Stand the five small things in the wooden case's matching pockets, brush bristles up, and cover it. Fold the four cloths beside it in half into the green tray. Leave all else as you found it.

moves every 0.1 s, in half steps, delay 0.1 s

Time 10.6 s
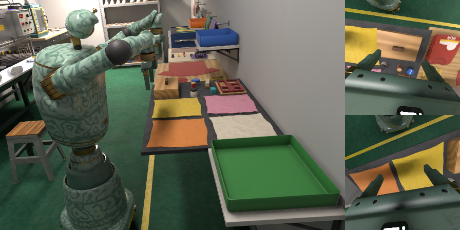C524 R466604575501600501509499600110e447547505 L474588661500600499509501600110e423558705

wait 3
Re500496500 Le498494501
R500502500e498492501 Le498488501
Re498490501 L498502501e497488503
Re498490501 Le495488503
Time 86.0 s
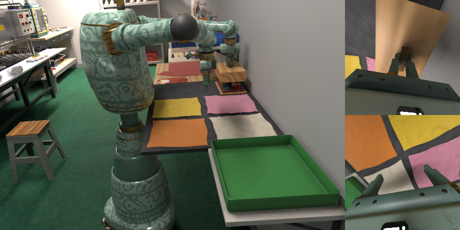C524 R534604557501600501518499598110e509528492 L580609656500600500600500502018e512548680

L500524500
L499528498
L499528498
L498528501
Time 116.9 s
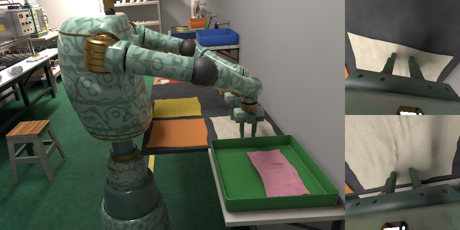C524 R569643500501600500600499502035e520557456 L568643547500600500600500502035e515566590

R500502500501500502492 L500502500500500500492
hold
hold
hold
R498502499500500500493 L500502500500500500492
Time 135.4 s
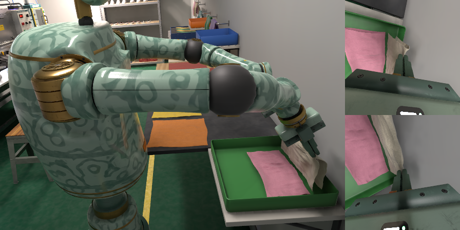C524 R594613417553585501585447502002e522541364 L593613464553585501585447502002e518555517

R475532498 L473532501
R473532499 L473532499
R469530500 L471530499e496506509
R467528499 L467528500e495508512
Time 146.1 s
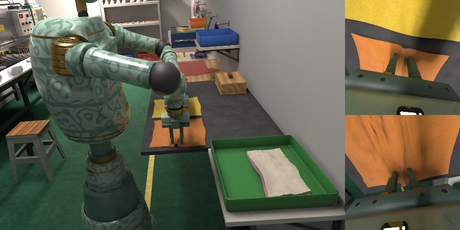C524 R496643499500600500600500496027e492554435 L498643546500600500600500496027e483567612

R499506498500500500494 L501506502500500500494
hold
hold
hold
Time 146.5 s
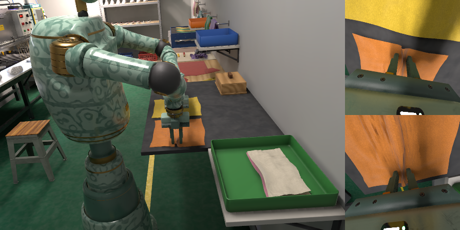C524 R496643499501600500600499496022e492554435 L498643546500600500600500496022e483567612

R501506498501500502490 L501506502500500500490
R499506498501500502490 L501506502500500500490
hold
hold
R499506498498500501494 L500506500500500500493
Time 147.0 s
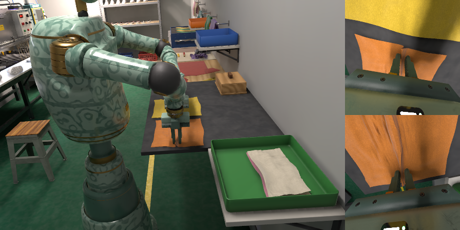C524 R496643499500600500600500497013e491554435 L498643546500600500600500496013e483567613

R499506498498500501494 L500506500500500500493
R499506498500500500494
hold
hold
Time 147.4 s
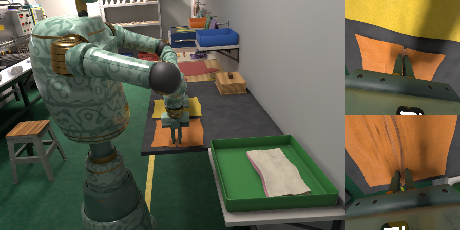C524 R496643499500600500600500497006e492554435 L498643546500600500600500496004e483567612

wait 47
R499504498 L500504500
R499498498 L500498500
R499488498500500500495 L498490501
R500478500 L498478501500500500495
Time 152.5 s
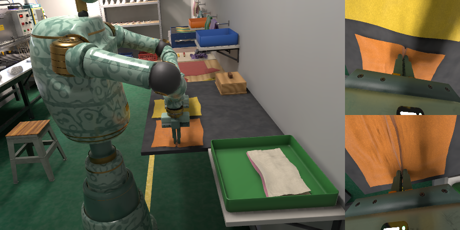C524 R496642499500600500600500497004e492553435 L498643546500600500600500496003e483566613

R498468501 L498468501
R498462501 L500462500
R500456500 L501456502
R500450500 L500448500
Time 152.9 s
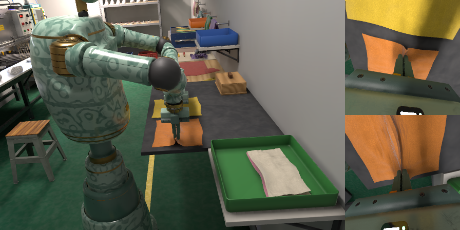C524 R496635499501600500600499497002e492548433 L498636546500600500600500496002e485561614

R498444501 L500444500
R500440500 L498442501
R500440500 L498440501
R502440499 L502440501
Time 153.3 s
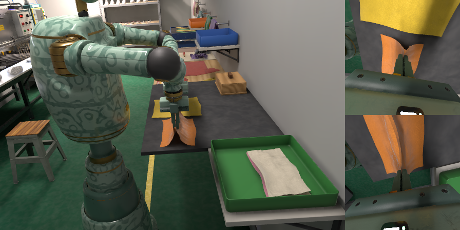C524 R496622499501600500600499497002e491539431 L498623546501600500600499496002e486552615

R508444500 L508444500
R519450501 L516450500501498502500
R535460501 L533458500
R552468501501498502500 L548466502
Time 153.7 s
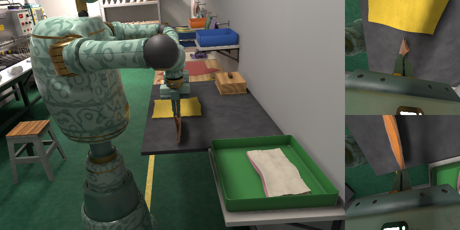C524 R499610499500600500600500497002e491532430 L501611546500600500600500497002e487544615

R562472500 L560472501500498500500
R568476500499498498500 L566476499
R573476501499498498500 L568478500499498498500
R573476501 L568478500
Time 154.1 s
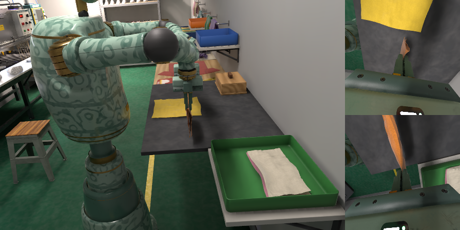C524 R514604499500600500600500498002e492529434 L515605546499600500600501498002e489541612

R571478502499498498500 L568478500501498498500
R571478502499496498500 L568476500501496498500
R572476499 L568476498
R570476500 L566476499499498498500
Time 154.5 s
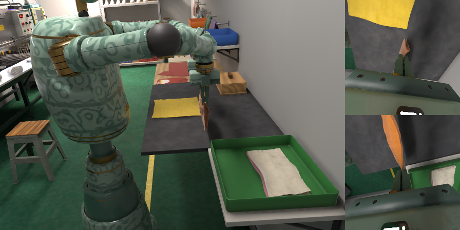C524 R530599499500600500600500500002e494528440 L530600547499600500600501500002e491540605

R563480502499498498500 L560478501
R552484501 L550482501499498498500
R537488500 L535488501
R523492500502498499500 L521492501
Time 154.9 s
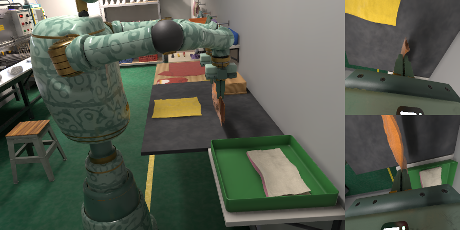C524 R543595499500600500600500501002e495527448 L542596547500600500600500501002e493539598

L508496500
R502498499
hold
R498498501
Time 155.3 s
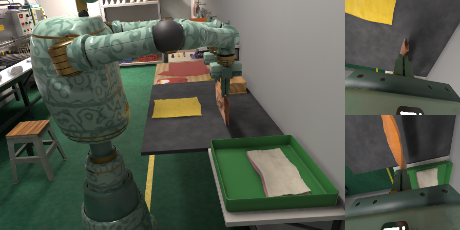C524 R545595499500600500600500502002e495527448 L544595547500600500600500501002e493539598

hold
hold
B501498500
B503491500
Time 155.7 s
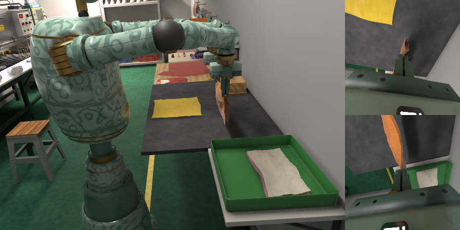C524 R545595500500600500600500502002e495527448 L544595547500600500600500501002e494539597

B505480500
R500500494500500500500 B508470500
B511461500
B513454499
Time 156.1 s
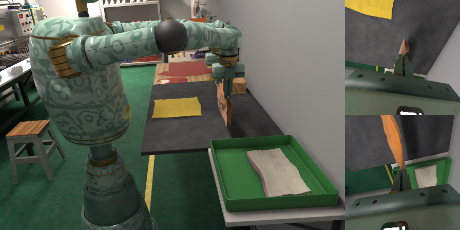C524 R548594490500600500600500502002e499527436 L547595537500600499600500501002e497539585

B515448499
B517443500
B518439500
B518437499
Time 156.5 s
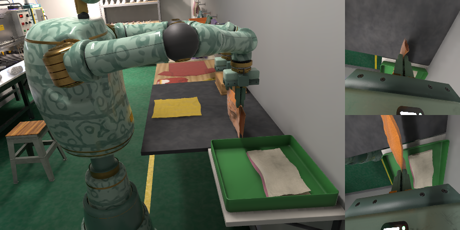C524 R555594466500600500600500502002e507527411 L555595513500600500600500501002e505539560

B517437499
B517439500
B516443500
B515449500
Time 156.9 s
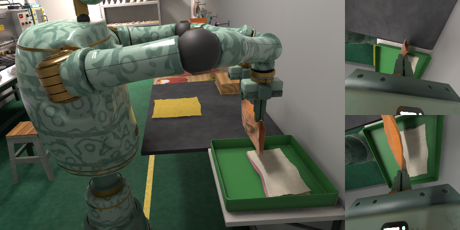C524 R564594437500600500600500501002e514527383 L563595485500600500600500501002e513539533

B513455499
B510463499
B508472500
B505481500
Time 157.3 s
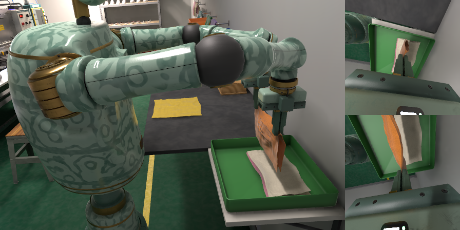C524 R569595418500600500600500501002e519527366 L569595465500600500600500501002e518539516

hold
hold
hold
hold
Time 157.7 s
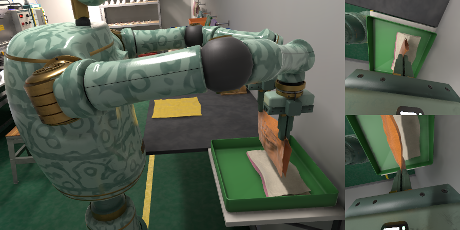C524 R570594416500600500600500501002e520527365 L569595463500600500600500501002e519539514

hold
hold
hold
hold
